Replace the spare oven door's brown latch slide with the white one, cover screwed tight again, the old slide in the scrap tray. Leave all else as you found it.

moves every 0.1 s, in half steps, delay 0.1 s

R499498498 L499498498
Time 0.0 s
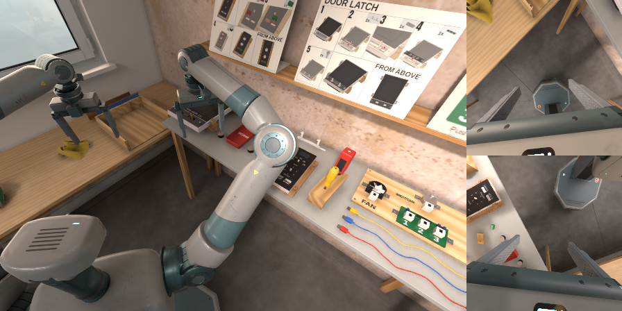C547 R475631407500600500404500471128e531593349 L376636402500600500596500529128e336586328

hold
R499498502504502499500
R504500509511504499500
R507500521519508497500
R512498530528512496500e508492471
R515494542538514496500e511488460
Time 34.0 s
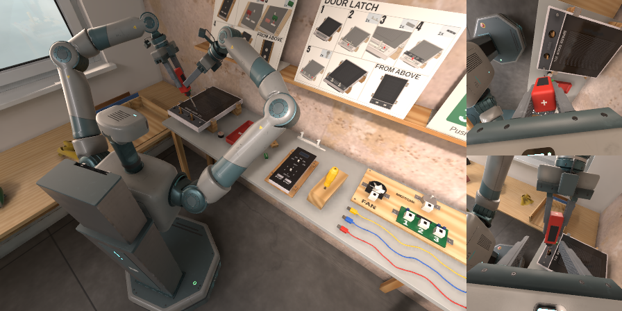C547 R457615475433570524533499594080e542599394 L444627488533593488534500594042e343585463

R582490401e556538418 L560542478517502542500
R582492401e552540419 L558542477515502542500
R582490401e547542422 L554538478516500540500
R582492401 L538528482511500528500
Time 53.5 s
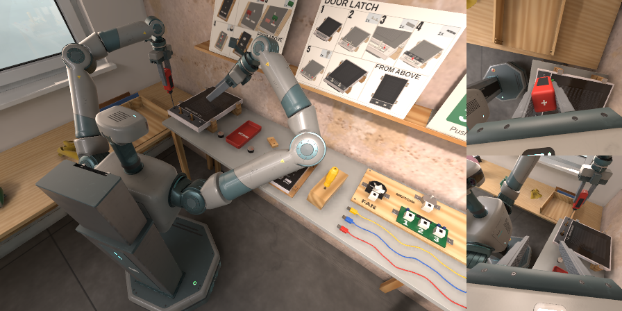C547 R483612445433571523533500594080e560614369 L416641519500600501535499594042e348590470

hold
hold
hold
hold
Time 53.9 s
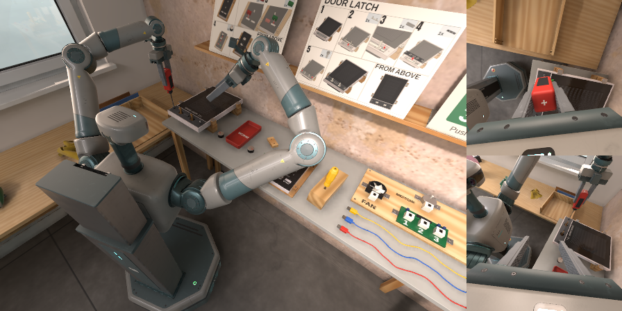C547 R483612445433571523533500594080e560614369 L416641519500600501535499594042e348590470

hold
hold
hold
hold
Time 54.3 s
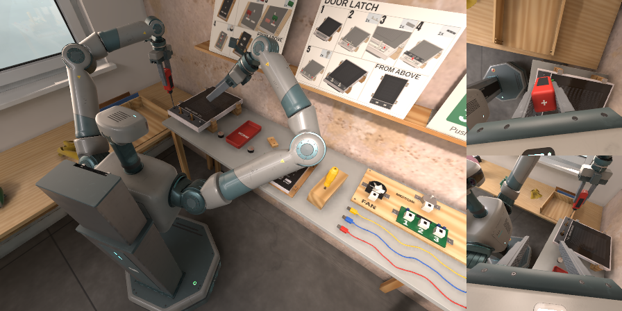C547 R483612445433571523533500594080e560614369 L416641519500600501535499594042e348590470

hold
hold
R475526528497506489494 L498490501
R453556557491510479489 L493464502496500499500
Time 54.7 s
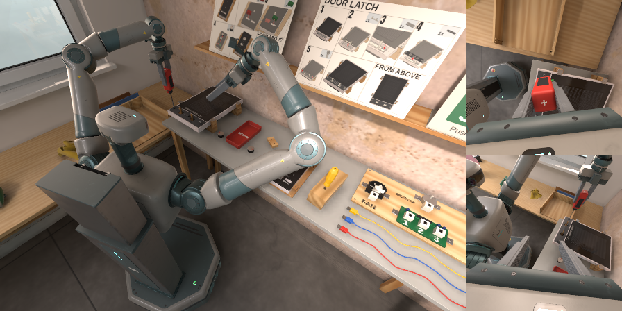C547 R483612445433571523533500594080e560614369 L416641519500600501535499594042e348590470

R433578581487514471500 L477446506496500491500
R426584585488516470494e442436573 L452442507495500482500
R427584581488516468500e433434577 L423460514490500470500
R429586584488516468495e422434584 L401480520486500461500
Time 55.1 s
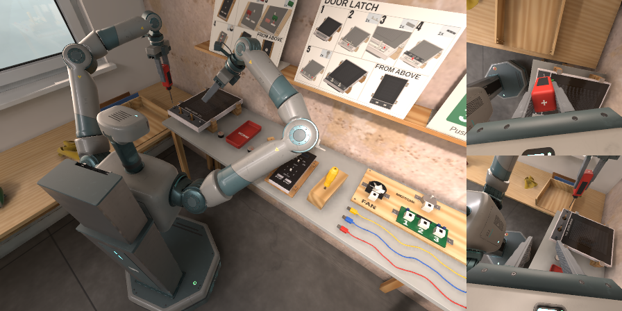C547 R475623456445580523539501592063e554607377 L413635521503600499535500594042e346590470

R430586586486516469500e411438593 L389492527483500456500
R429586588485516471494e403442601 L384498529482500453500
R430586584483516470500e393448607 L384498528482500453500
R431586582483516470494e384456611 L384496528482500453500
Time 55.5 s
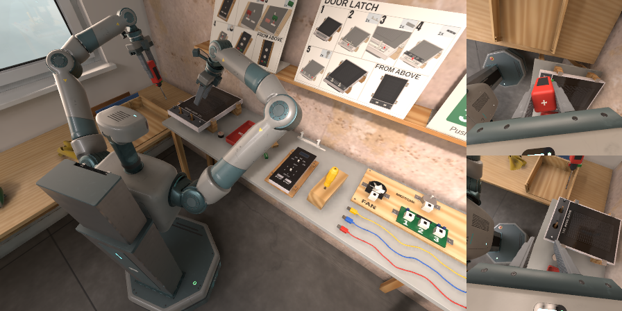C547 R463637470462590520547500588052e540596391 L396633524526596490535500594042e325598472

R431586582483516470500 L384496528483500456500
R431584582483516470495 L384496528483500456500
R433584583483516472500 L384494528483500456500
R433582581483516472494 L389494525483500456500
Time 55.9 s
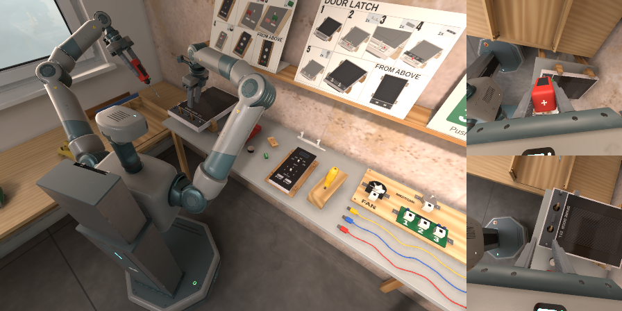C547 R452651484479597513555501584041e520590410 L377632529550584482535500594042e306611474

R432584580483516472500 L420494517488500468500
R435578575482516474500e354532613 L457496506
R454556552488512482500
R476530525
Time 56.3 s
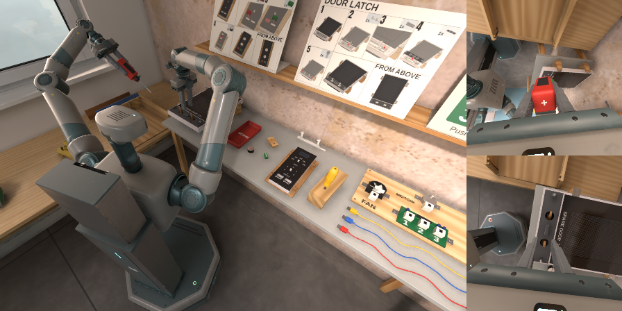C547 R440665498496600503562501578035e497592429 L362632533566571476534500594042e297622476

hold
R501500498
hold
R500498500500500500500
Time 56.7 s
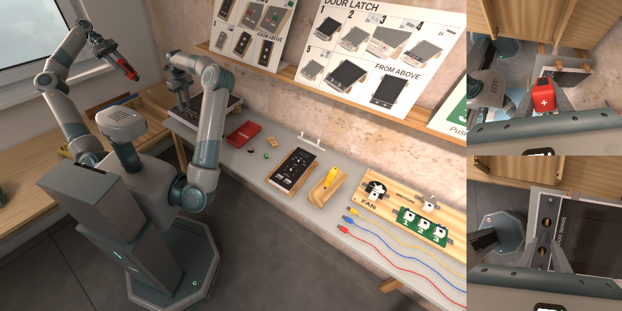C547 R437669501500600500565500576035e490594433 L362632533566571476535500594042e297622475

hold
hold
hold
hold
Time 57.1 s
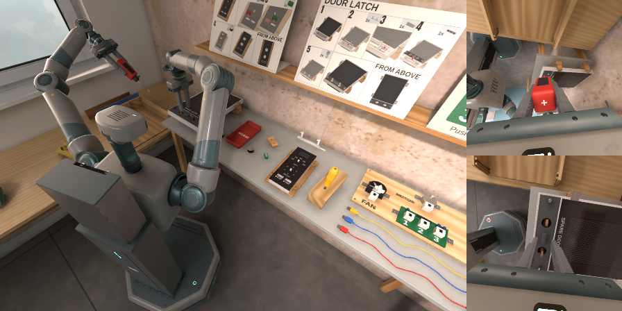C547 R437669502500600500565500576035e489594434 L362632533566571476535500594042e297622475

hold
R505500495 L505494495
hold
R505498495 L506494493
L504496495
hold
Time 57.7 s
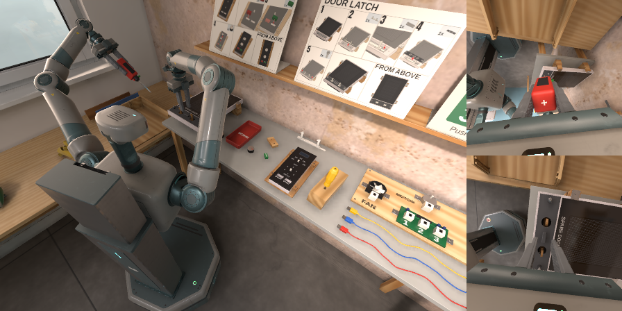C547 R438669501500600500565500576035e490594434 L363632533566571476535500594042e297621475

hold
R501520498
R499540498
R499554498
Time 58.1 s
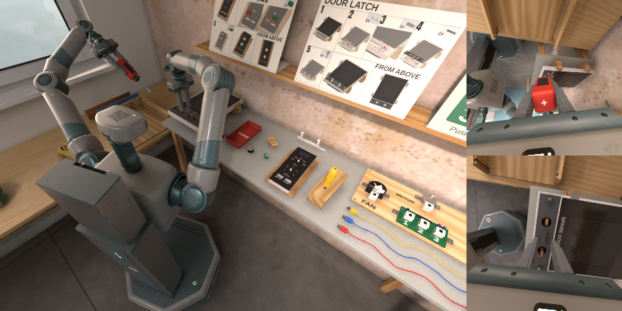C547 R438670501500600500564500576035e490594434 L363632533566571476535500594042e297622475

R499552498
R501544498
R501532496
R501518496
